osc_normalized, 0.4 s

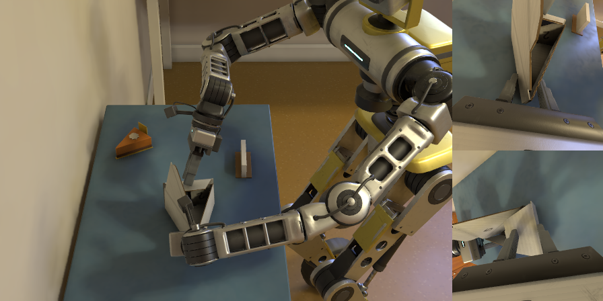R 512 -7 841, 46 30 -84, -25 -86 -44, 38. L 548 125 783, -20 -71 -67, -96 27 0, 39. Base. Camera 870 1052 1835, -30 -71 -63, -92 39 0

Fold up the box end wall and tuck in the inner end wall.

[-0.030, -0.129, 0.006, 0.345, -0.092, 0.019, 0.30, 0.000, 0.002, -0.002, 0.000, 0.000, 0.000, 0.40, 0.000, 0.000, 0.000]
